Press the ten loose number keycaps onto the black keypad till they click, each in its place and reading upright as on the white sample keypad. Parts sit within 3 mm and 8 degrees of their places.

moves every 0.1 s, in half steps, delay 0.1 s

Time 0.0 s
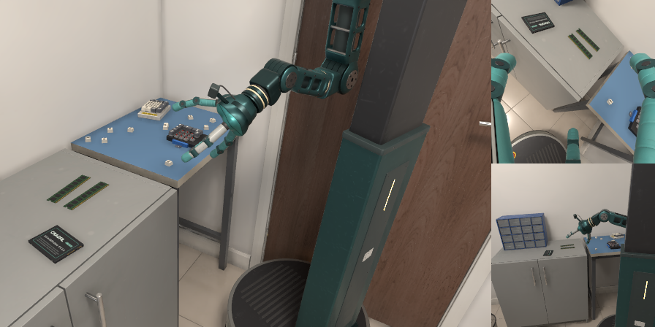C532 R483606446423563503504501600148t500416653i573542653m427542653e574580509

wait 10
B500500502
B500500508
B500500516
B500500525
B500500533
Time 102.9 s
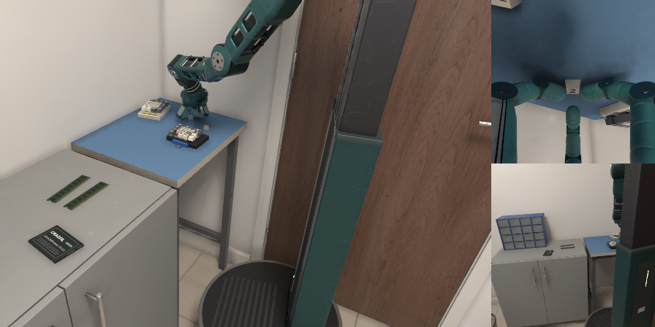C532 R463658593481587546403475507022t500481637i517510636m483510636e499580522

Rt500501499i498499499m502499499
R500500500t500502498i496498498m503498498
Ri496498497
Rt500503498i495497497m503498498
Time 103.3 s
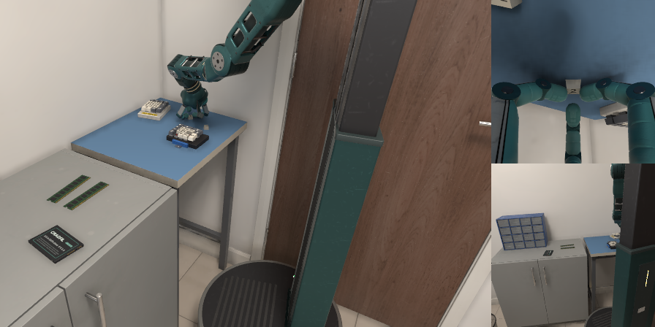C532 R463658592481587546403475507017t500483637i515509636m486508635e499580522

Rm502499499
hold
hold
R498480501500506503500
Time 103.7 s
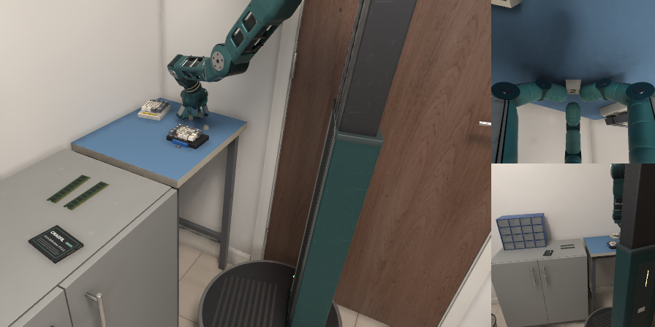C532 R463658593481587546403475507015t500483637i515509636m489506634e499580522

R497462500501514507500
R496456498503532516500
R495462497505546525500
R498472494505558527500
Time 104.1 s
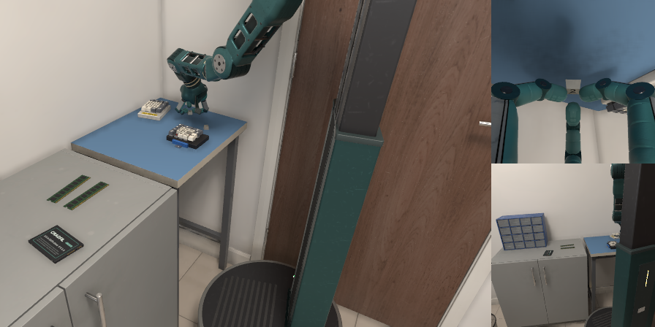C532 R462651593481584550408467521015t500483637i515509636m489506634e501582520

R501480492503562529500
R504484489502564527500
R507488484499564524500
R510490478497566521500
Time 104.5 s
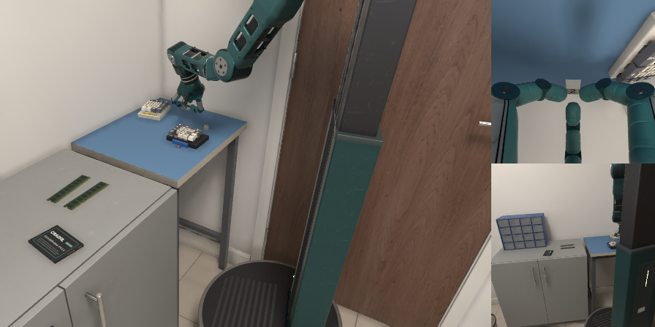C532 R462647591488580559429452552015t500483637i515509636m489506634e502583519

R514494473496566520500
R517498467493566516500
R517500462492568515500
R515500456489568512500
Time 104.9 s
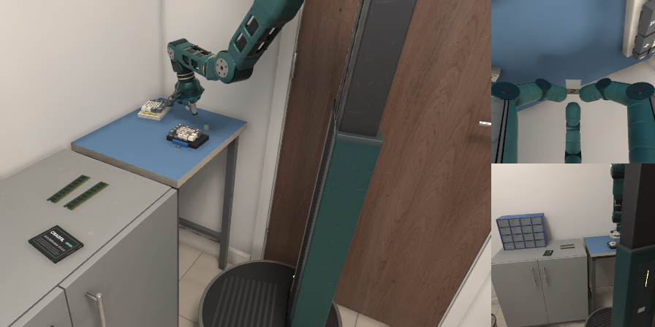C532 R466646585507582557474446580015t500483637i515509636m489506634e502584518

R516500447487568509500
R513500441484566506500
R514502436481566503500
R511500430479566500500
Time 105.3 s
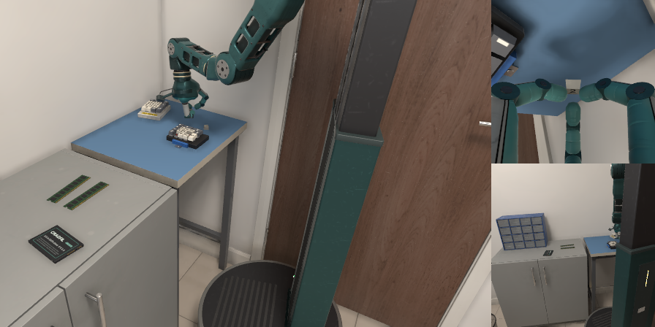C532 R469646573526588540518454587015t500483637i515509636m489506634e503584517

R511498423476566497500
R507496418474564494500
R504496415471560491500
R502498422472554489500
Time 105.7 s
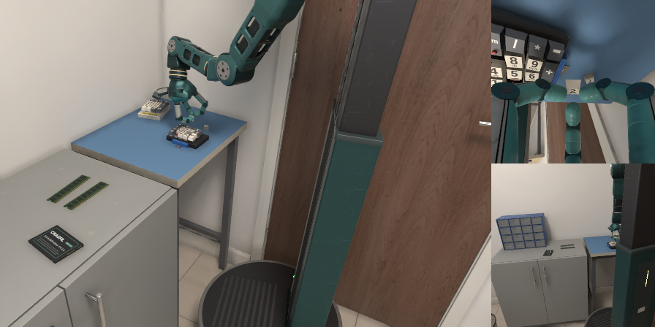C532 R471646558539591513552466579015t500483637i515509636m489506634e503585517

R500502432475546489500
R500512450482532491500
R500520469488520495500
R500516484493510498500
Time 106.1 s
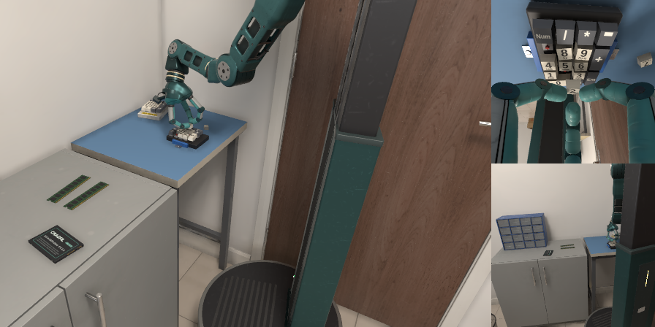C532 R471646543546588484573474563015t500483637i515509636m489506634e504585516

hold
hold
hold
R501504502498498501500
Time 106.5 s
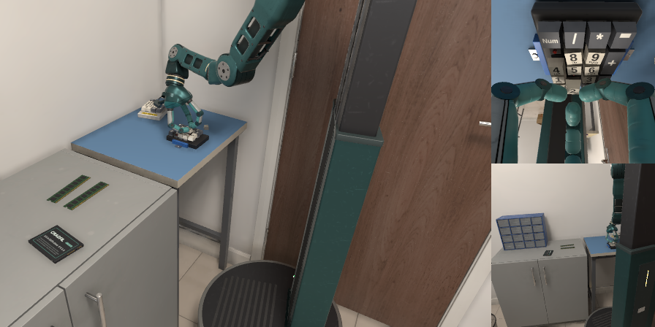C532 R471648541545587480575475561015t500483637i515509636m489506634e504585516

R501508502494496502500
R498510501
R498510501
R500510500
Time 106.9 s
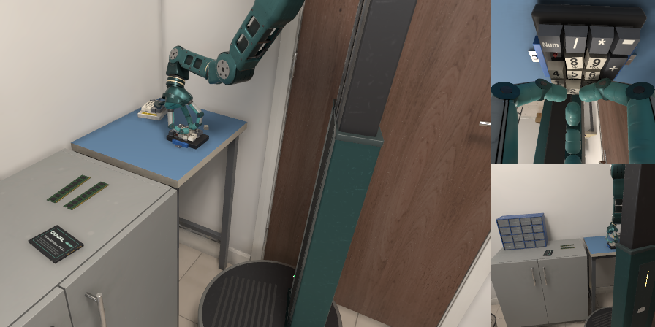C532 R471650541545586478574477563015t500483637i515509636m489506634e503584518

R500506500t500502499i497498498
Rt500501499i499499499
R500502500t500499500i501500500
Ri502501500m499501500
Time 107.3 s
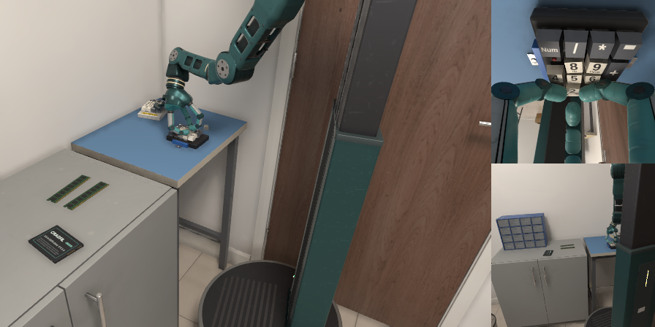C532 R471651541545587478574477563015t500482637i515509636m489506634e503584518

Rt500498500m498501500
Rt500497500i503502501m497502500
hold
Rt500497500i503502501
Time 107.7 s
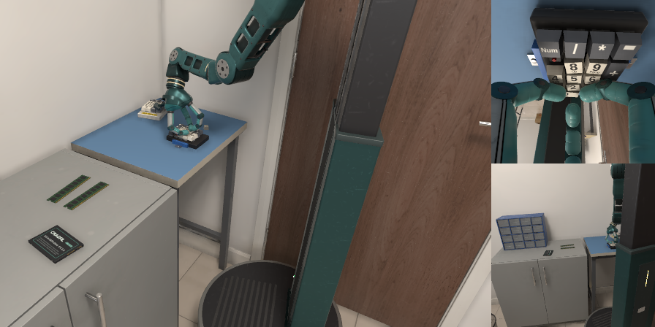C532 R471651541545587478574477563019t500481636i516509636m487508634e503584518

Ri503502501
Rt500498501
Ri503502502
Ri503502502
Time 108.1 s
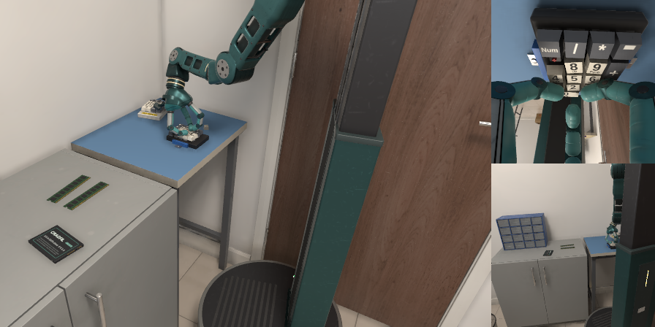C532 R471651541545587478574477563022t500479636i517510635m486508634e503584518

hold
Ri503502502
Rt500500501
Ri504502502
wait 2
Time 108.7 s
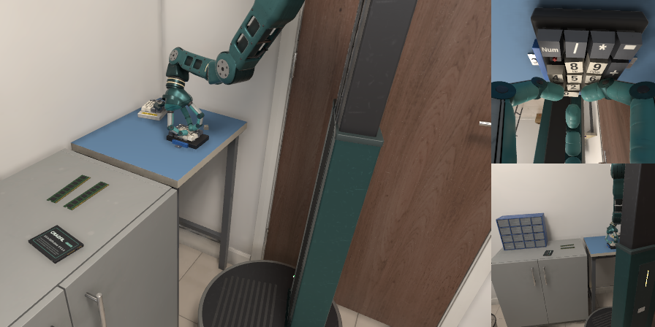C532 R471651541545587478574477563022t500479637i517510636m486508634e503584518

hold
Ri503502503
hold
hold
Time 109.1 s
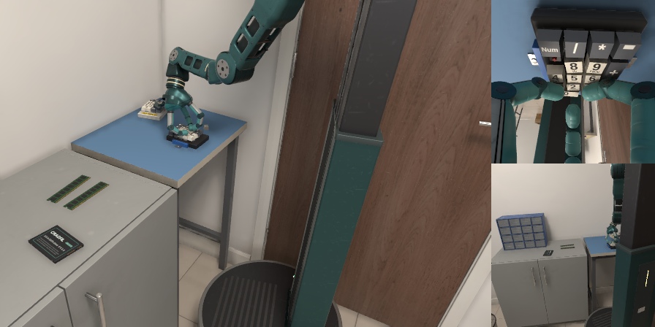C532 R471651541545587478574477563022t500479637i518511636m486508634e503584518

hold
hold
hold
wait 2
R493482511504496502500t500498500i504502502m498501500
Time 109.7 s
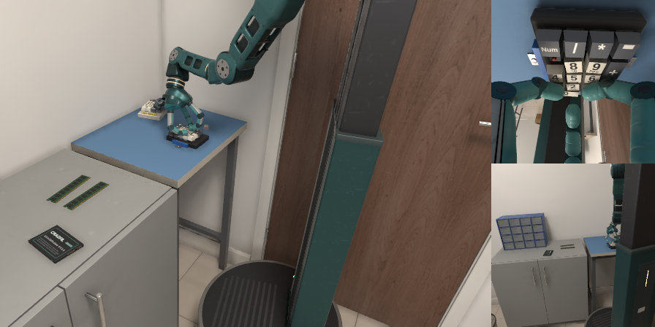C532 R471651541545587478574477563023t500479637i518511636m486508634e503584518

R484462527509492508500
R467444554519488516500i501501500m497502501
R457438576528482521500i498499499m497502502
R449428588535478523500t500501500
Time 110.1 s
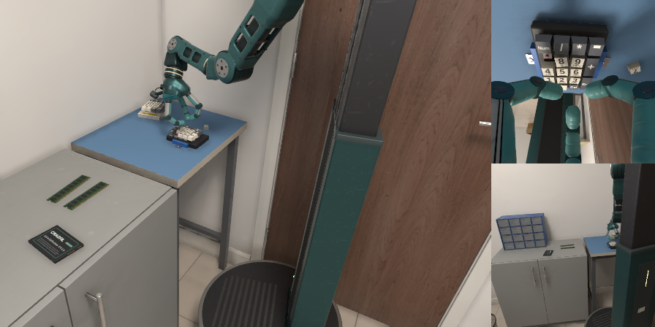C532 R466642549539592490572477565028t500477637i521512638m484509634e502584518

R447424589535478523500i498499499
R446418588537478521500m499501501
R451414584538478520500
R455408580538476520500
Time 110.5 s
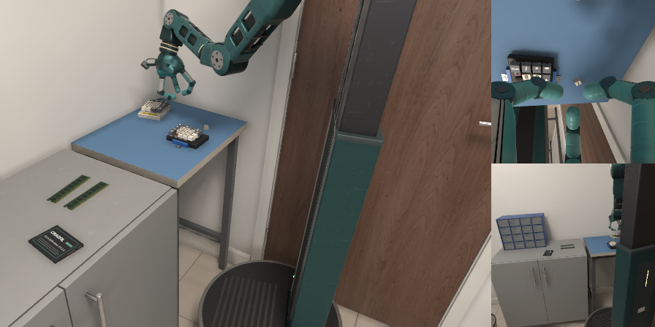C532 R455626569523595519565470570027t500478637i520511637m482511636e498580522

R458404577538476517500
R462402572539478514500
R463398568540478513500
R468392564542476512500
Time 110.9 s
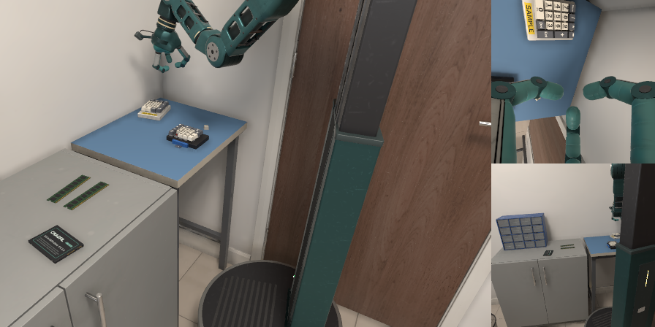C532 R446606585506588547558458570027t500478637i519511637m481511636e495575526

R472388560543474511500
R479386555545474506500
R483382551548474504500
R489384546551470496500
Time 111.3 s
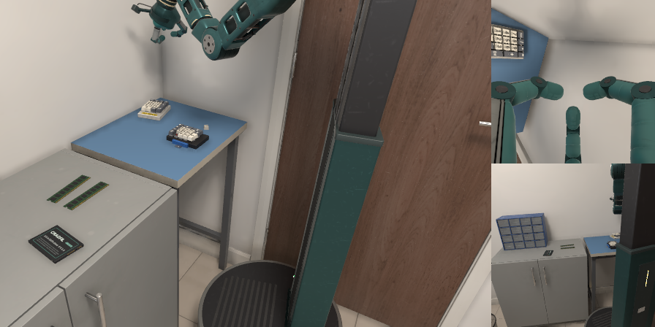C532 R440582598490569571549441564027t500478637i519511637m481511636e492571529

R495392541553466489500
R502422530550464476500
R510460521544462465500
R516516507534460453500
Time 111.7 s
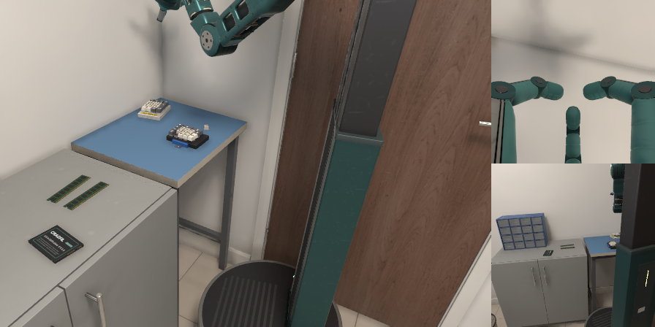C532 R440562606476543587526416548027t500478637i519511637m481511636e490569531

R524564498521462445500
R528600487509464443500
R530616480499468446500
R534624472491472450500
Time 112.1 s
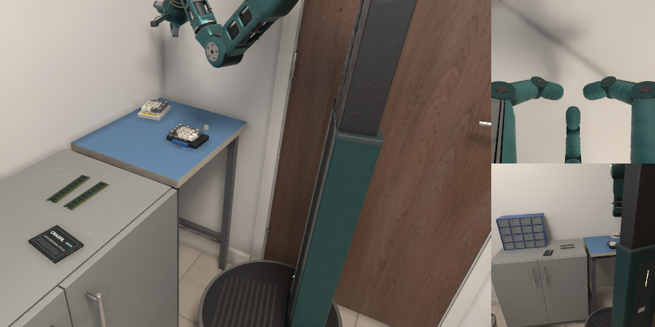C532 R445579605468544584475411538027t500478637i519511637m481511636e496577525

R537624466490474454500
R541620462487476456500
R544616460483478459500
R547614457482478460500
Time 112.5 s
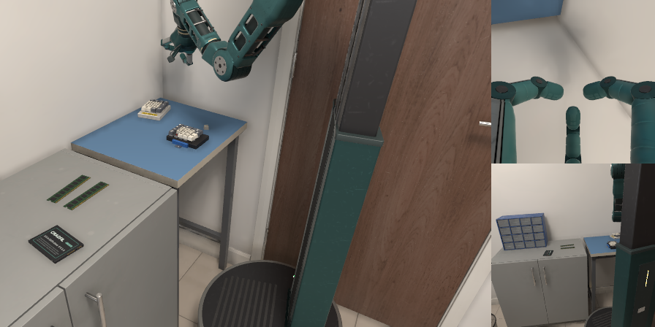C532 R453602598470559575446425538027t500478637i519511637m481511636e501582519

R549610453482478463500
R555608448480480464500
R557604446479480466500
R560600444479480466500
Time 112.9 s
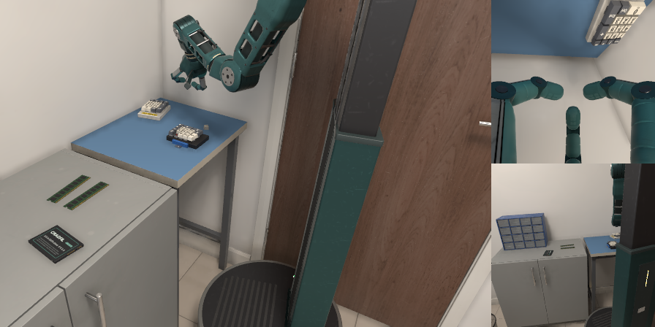C532 R464625588477575561423447536027t500478637i519511637m481511636e507587513

R561596443478480468500
R557584444481484472500
R551572452482486476500
R537556463486490483500
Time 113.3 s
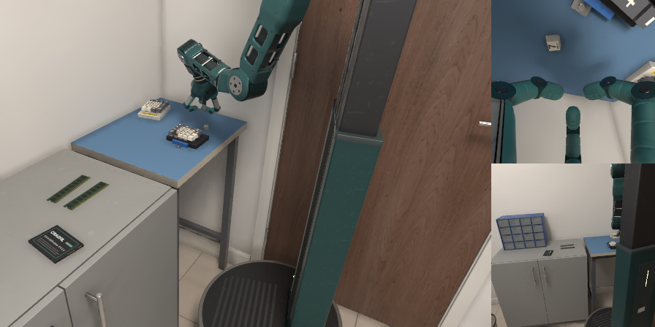C532 R476644576488587547410471531027t500478637i519511637m481511636e513591507

R527542477491492489500
R514522488495496494500
hold
hold
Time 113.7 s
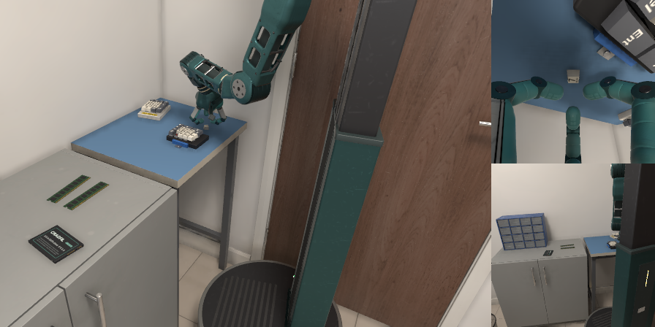C532 R481652571492591541406479528027t500478637i519511637m481511636e515592505

hold
R500500500
R500506503
R498518507
R496524511
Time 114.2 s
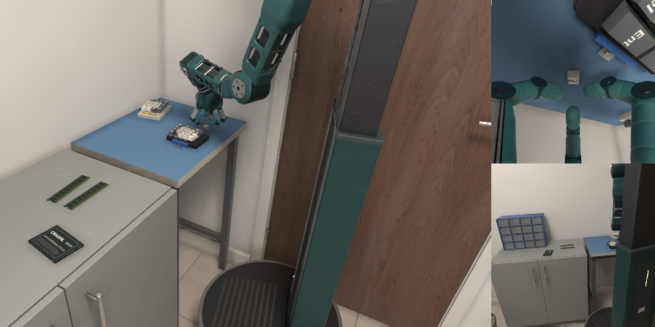C532 R481653571492591541406479528027t500478637i519511637m481511636e515592505

R498524513500502500500
R498520510
R500514506
R501506504
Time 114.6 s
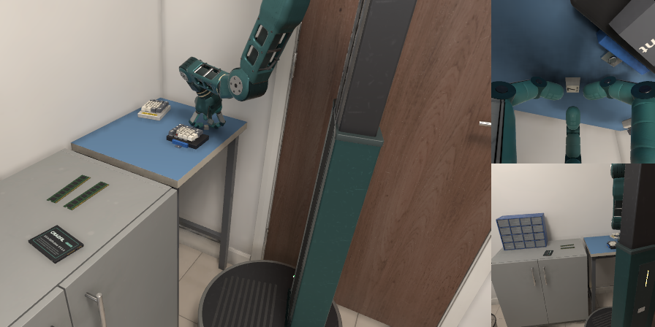C532 R480658574492591541407479529027t500478637i519511637m481511636e513591507

R500502503
hold
hold
Rt500505499i495497499m504498500
hold
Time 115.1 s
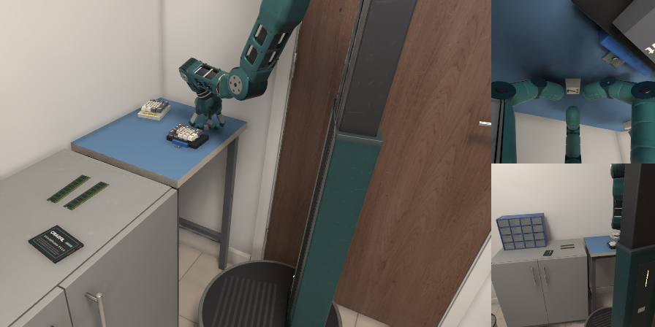C532 R480658574492591541407479529026t500479637i519511637m482511636e513591508

Rt500505500i495497500m504498500
Rt500504500i496498500m504498500
Rt500500499i498499499m502499499
Rt500501498i496498497m503498498
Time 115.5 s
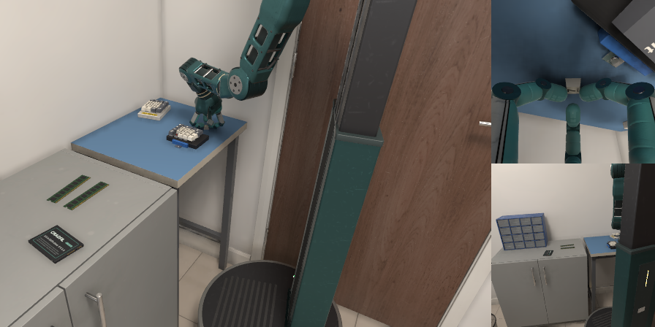C532 R480658574492591541407479529017t500483637i515509637m486508636e513591508

hold
Rt500504498i495497497m503498498
Rm502499499
hold
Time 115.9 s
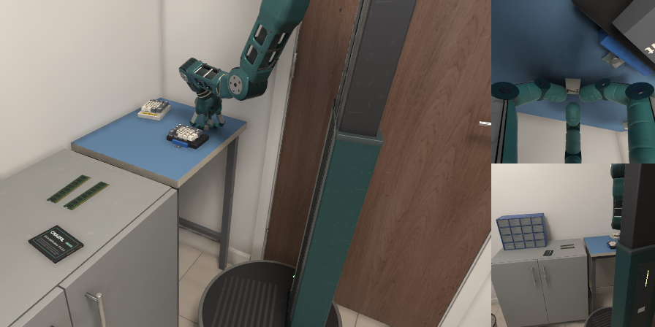C532 R480658574492591541407479529015t500482636i515509636m489506634e513591508

hold
R497478497504492499500
R495454491508482501500
R490450479516466500500
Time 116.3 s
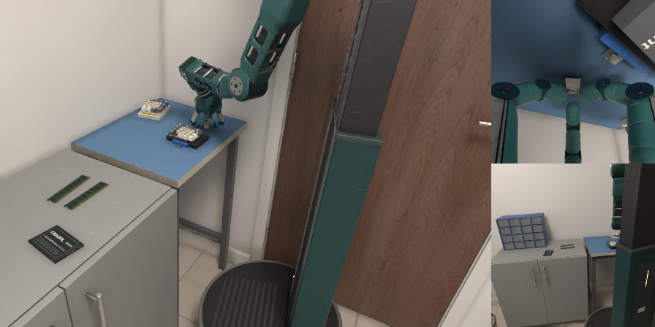C532 R480654574490590543405478523015t500483636i515509637m489506634e514592505

R487458469524450498500
R483468465530440495500
R481474466530436495500
R481480466530436493500
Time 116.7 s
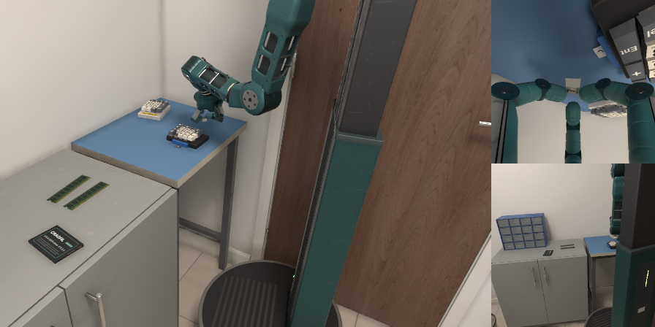C532 R476647568476582551403480486015t500483636i515509637m490506634e522595495

R480482467529434491500
R479486466527434488500
R479486466524434485500
R480488467520434480500
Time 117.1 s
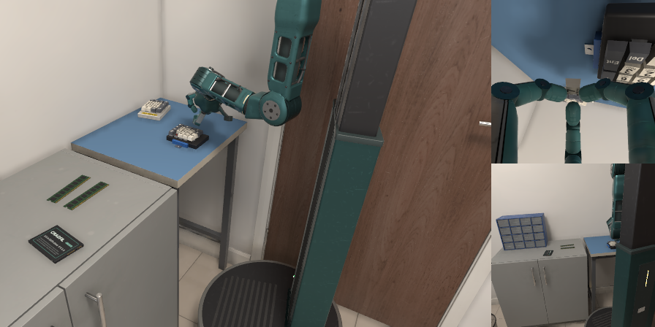C532 R472643561457575550420494441015t500483636i515509637m490506634e535597484

R480490467516434479500
R480492470509436477500
R480494473505436475500
R481496477501440476500
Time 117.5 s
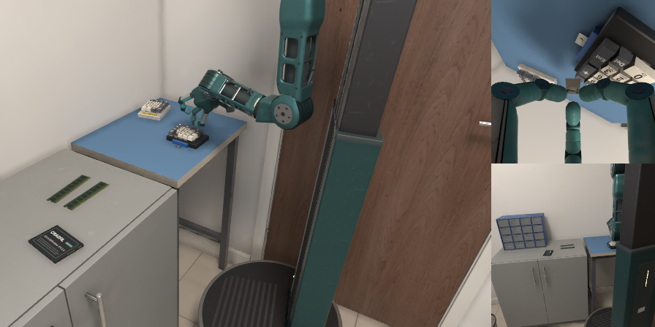C532 R467641554450579535456511411015t500483636i515509637m490506634e542596479

R483498477497444479500
R485498479493448480500
R485498479490450479500
R483500480488448479500
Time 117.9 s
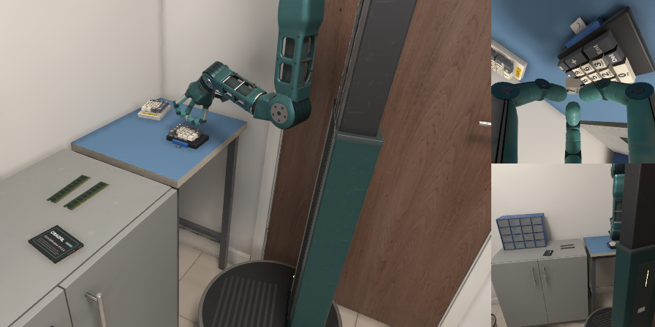C532 R464641549453587513495512401015t500483636i515509637m490506634e540597480

R482502479485444479500
R481506477479440478500
R479510476475440480500
R480516480474444482500
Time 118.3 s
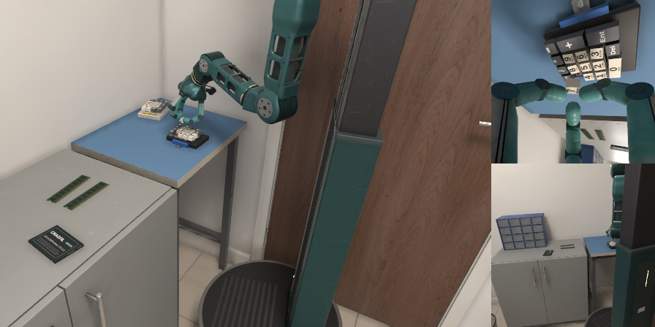C532 R460642543467593486535498406015t500483636i515509637m490506634e532597487

R482520481476452487500
R488528486482466491500
R494532490488478495500
R498522494
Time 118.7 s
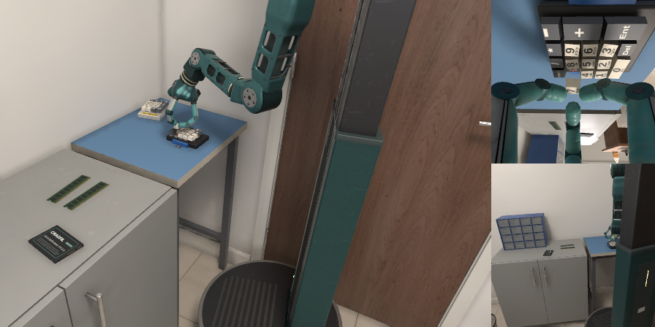C532 R457647539483592464560481423015t500483636i515509637m490506634e523595497

R499508498
hold
R500500500500500500500
R500500500
R500504500501502504500
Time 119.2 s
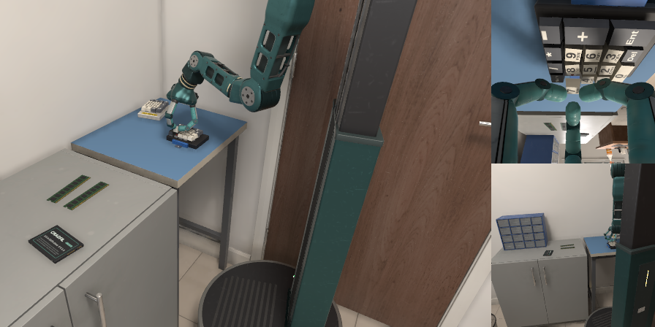C532 R457648539484591462562479425015t500483636i515509637m490506634e521595499

R500508500501504507500
R500510500
R501510502
R500510500
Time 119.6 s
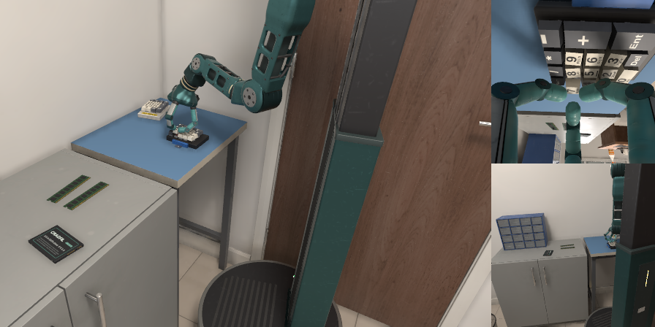C532 R457650539481591462562481424015t500483636i515509637m490506634e523595498

R500508500t500502499i497497498
Rt500501499i499499499
Rt500499500i501500500
Ri502501500m499501500
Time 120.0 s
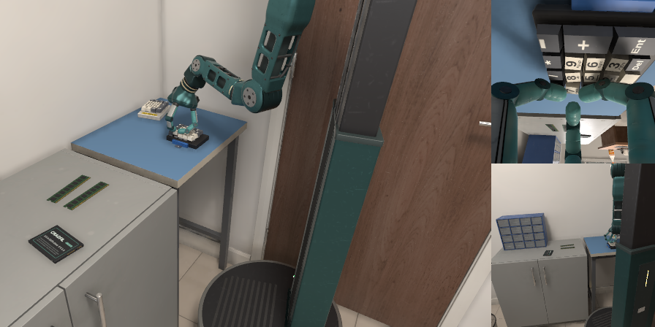C532 R457651539481591462562481424015t500482637i514508636m490506634e523595498

Rt500498500i503502501m498501500
Rt500498500i504502501m497502500
hold
Ri504502501
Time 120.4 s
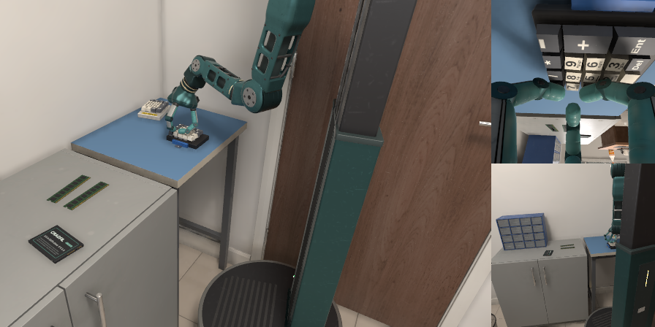C532 R457651539481591462562481424019t500480637i516509635m487507634e523595498

hold
Ri504502502
hold
Ri504502502
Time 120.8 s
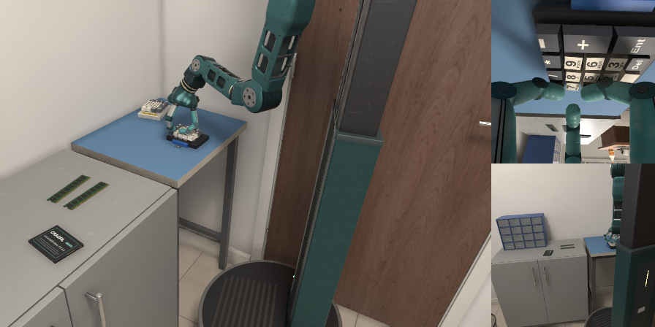C532 R457651539481591462562481424020t500480637i517510635m486508634e523595498

R500502500
Ri504502503
hold
hold
R504488499507502502500
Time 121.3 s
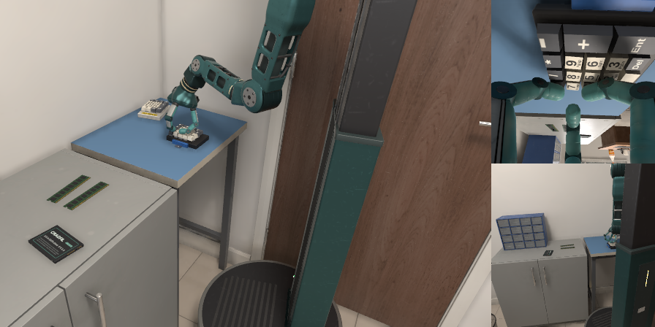C532 R457651539481591462562481423021t500479637i518510636m486508634e522595498

R509470498515508503500
R515462493532518504500i500500501m498501501
R522464489545526506500i498499499m497502502
R525472486551530507500
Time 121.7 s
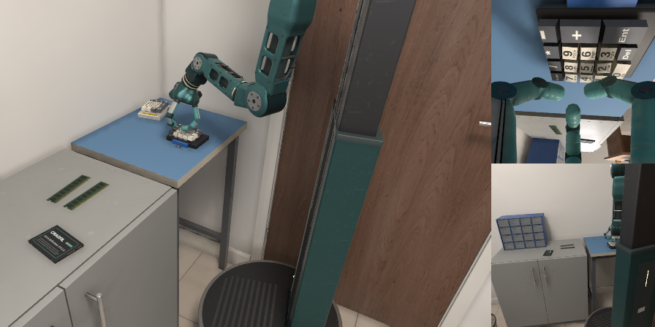C532 R458646539478594475557491418024t500479637i520512638m486508634e527596492

R524476488546532505500i498499498m498501501
R521482490541530505500m498501501
R519484494537528503500
R522486495534530500500
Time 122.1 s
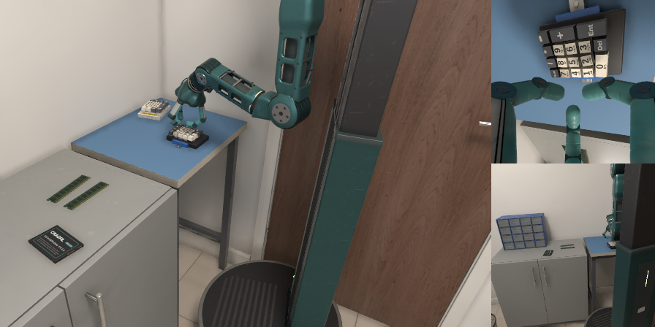C532 R463641537472595512538522410024t500479637i518511637m483510636e542596480

R523484493536536496500
R525486492535538491500
R523486493535536489500
R520492496529530488500
